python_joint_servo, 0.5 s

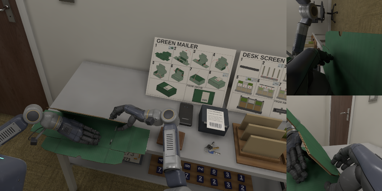R joints 43 64 -56 62 119 -78 -34, 559 -138 819, -24 69 -69, 63 65 43, 41, tips 15 18 124, 21 75 125, 4 75 125, -12 75 122, -28 78 109. L joints 34 62 -69 90 94 -61 -95, 515 -18 763, 57 -41 -72, 54 84 -5, 96, tips 12 12 122, 20 -106 124, 4 -107 126, -13 -106 122, -28 -104 102. Torso joints 341. Base. Camera -58 -280 1568, 73 4 -68, 12 -99 6
right.servo_j([0.752, 1.110, -0.969, 1.090, 2.071, -1.364, -0.586])
right.gripper.move(0.041)
right.move_thumb(0.015, 0.018, 0.124)
right.move_index(0.021, 0.075, 0.125)
right.move_middle(0.004, 0.075, 0.125)
right.move_ring(-0.012, 0.075, 0.122)
right.move_little(-0.028, 0.078, 0.109)
left.servo_j([0.595, 1.077, -1.210, 1.579, 1.636, -1.070, -1.652])
left.gripper.move(0.096)
left.move_thumb(0.012, 0.012, 0.122)
left.move_index(0.020, -0.106, 0.124)
left.move_middle(0.004, -0.107, 0.126)
left.move_ring(-0.013, -0.106, 0.122)
left.move_little(-0.028, -0.104, 0.102)
torso.move(0.341)
base.move(0.000, 0.000, 0.000)

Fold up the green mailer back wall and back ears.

right.servo_j([0.765, 1.091, -0.975, 1.125, 2.038, -1.383, -0.692])
right.gripper.move(0.040)
right.move_thumb(0.015, 0.019, 0.124)
right.move_index(0.021, 0.071, 0.125)
right.move_little(-0.027, 0.077, 0.109)
left.servo_j([0.618, 1.040, -1.223, 1.585, 1.643, -1.039, -1.710])
left.gripper.move(0.088)
left.move_thumb(0.025, 0.009, 0.123)
left.move_index(0.024, -0.103, 0.125)
left.move_ring(-0.012, -0.106, 0.122)
left.move_little(-0.028, -0.104, 0.103)
